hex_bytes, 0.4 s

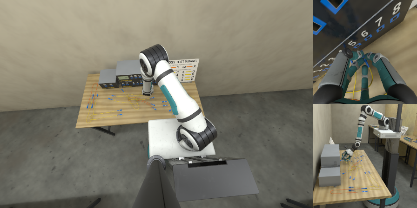R -74 896 600, -1 75 67, 5 67 -74, 33, tips 0 -18 146, 10 -1 147, 17 22 141, -16 22 141, -9 -1 146. Base. Camera 950, 0 91 41, 100 0 0

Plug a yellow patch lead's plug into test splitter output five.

7EC77A8A488B7F580BCAA800800800800800800800800800800800800800800800800800800
